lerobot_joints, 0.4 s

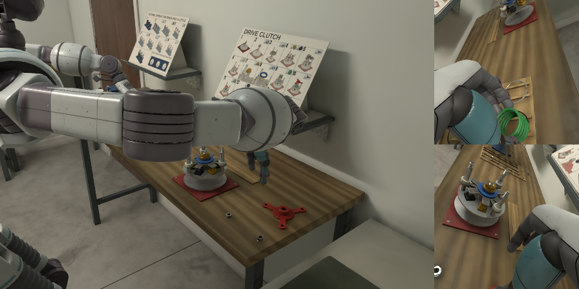R joints -40 105 48 96 131 -56 -68, 638 -454 137, 0 -1 -100, 33 94 -1, 42, tips 21 16 153, 21 101 154, 9 55 93. L joints 98 78 -87 116 105 -50 -38, 575 322 93, -1 1 -100, -40 92 1, 44, tips 21 -24 153, 34 -89 154, 9 -89 154. Torso joints 491. Base. Camera -63 -1185 702, 54 73 -42, 80 -60 0
{"right_j1.pos": -40.1, "right_j2.pos": 105.5, "right_j3.pos": 48.1, "right_j4.pos": 95.9, "right_j5.pos": 130.8, "right_j6.pos": -56.2, "right_j7.pos": -68.0, "right_grip.pos": 35, "right_thumb_x.pos": 21.3, "right_thumb_y.pos": 15.7, "right_thumb_z.pos": 153.1, "right_index_x.pos": 21.2, "right_index_y.pos": 100.6, "right_index_z.pos": 154.4, "right_middle_x.pos": 8.7, "right_middle_y.pos": 54.7, "right_middle_z.pos": 92.8, "left_j1.pos": 97.5, "left_j2.pos": 78.4, "left_j3.pos": -87.5, "left_j4.pos": 115.6, "left_j5.pos": 104.6, "left_j6.pos": -50.5, "left_j7.pos": -38.4, "left_grip.pos": 37, "left_thumb_x.pos": 21.2, "left_thumb_y.pos": -24.3, "left_thumb_z.pos": 153.3, "left_index_x.pos": 33.6, "left_index_y.pos": -89.2, "left_index_z.pos": 154.4, "left_middle_x.pos": 9.0, "left_middle_y.pos": -88.8, "left_middle_z.pos": 154.5, "t1.pos": 491.4, "forward.pos": 0.0, "left.pos": 0.0, "turn_left.pos": 0.0}

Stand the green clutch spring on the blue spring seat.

{"right_j1.pos": -40.0, "right_j2.pos": 105.5, "right_j3.pos": 48.1, "right_j4.pos": 95.9, "right_j5.pos": 130.8, "right_j6.pos": -56.2, "right_j7.pos": -68.0, "right_grip.pos": 35, "right_thumb_x.pos": 21.2, "right_thumb_y.pos": 15.7, "right_thumb_z.pos": 153.0, "right_index_x.pos": 20.9, "right_index_y.pos": 101.5, "right_index_z.pos": 154.9, "right_middle_x.pos": 8.7, "right_middle_y.pos": 54.8, "right_middle_z.pos": 92.9, "left_j1.pos": 102.3, "left_j2.pos": 71.8, "left_j3.pos": -89.8, "left_j4.pos": 123.7, "left_j5.pos": 87.5, "left_j6.pos": -47.6, "left_j7.pos": -7.6, "left_grip.pos": 25, "left_thumb_x.pos": 22.6, "left_thumb_y.pos": -35.6, "left_thumb_z.pos": 150.9, "left_index_x.pos": 32.9, "left_index_y.pos": -83.1, "left_index_z.pos": 153.3, "left_middle_x.pos": 8.9, "left_middle_y.pos": -84.2, "left_middle_z.pos": 152.5, "t1.pos": 490.9, "forward.pos": -0.1, "left.pos": 0.1, "turn_left.pos": 0.0}
